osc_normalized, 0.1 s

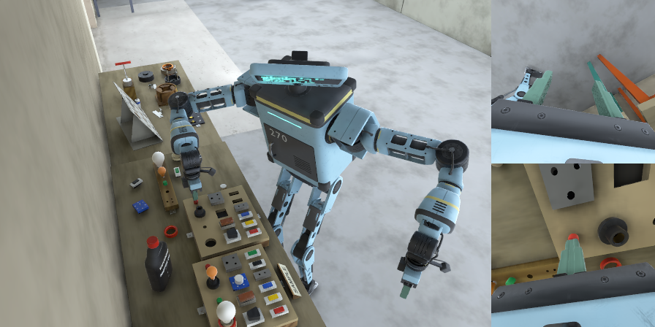R 446 -221 90, 1 0 -100, 43 90 0, 0. L 249 646 107, 0 1 -100, 97 24 0, 68. Base. Camera 1151 802 1258, -55 -55 -63, -70 72 -2

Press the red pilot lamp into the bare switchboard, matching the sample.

[0.000, 0.000, -0.012, 0.000, 0.000, 0.000, 1.00, 0.000, 0.000, 0.000, 0.000, 0.000, 0.000, -0.24, 0.000, 0.000, 0.000]
